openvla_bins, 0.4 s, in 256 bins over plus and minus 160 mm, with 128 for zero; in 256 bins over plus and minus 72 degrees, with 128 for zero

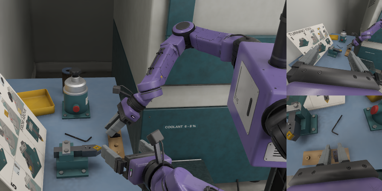R -119 123 1375, -69 69 23, -22 -50 84, 24. L -44 129 915, -54 -29 79, 83 -5 55, 94. Camera 842, 7 -87 -50

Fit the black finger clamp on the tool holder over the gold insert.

128 132 130 128 128 128 65 128 128 128 128 128 128 255
